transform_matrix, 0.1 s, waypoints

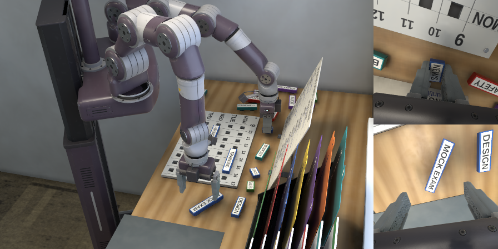R 217 -423 78, -1 0 -100, 87 -49 -1, 94. L 518 -87 17, 0 1 -100, 34 94 0, 24. Base. Camera 115 -1491 1106, 6 81 -59, 99 -14 -8
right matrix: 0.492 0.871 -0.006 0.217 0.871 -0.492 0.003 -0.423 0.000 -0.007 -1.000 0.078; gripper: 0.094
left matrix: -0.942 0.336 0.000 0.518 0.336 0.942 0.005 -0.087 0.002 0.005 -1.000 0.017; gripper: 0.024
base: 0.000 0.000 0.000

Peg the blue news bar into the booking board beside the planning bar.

right matrix: 0.490 0.872 -0.008 0.217 0.872 -0.490 0.005 -0.422 0.001 -0.009 -1.000 0.078
left matrix: -0.859 0.512 -0.002 0.493 0.512 0.859 0.002 -0.075 0.003 0.001 -1.000 0.049; gripper: 0.000
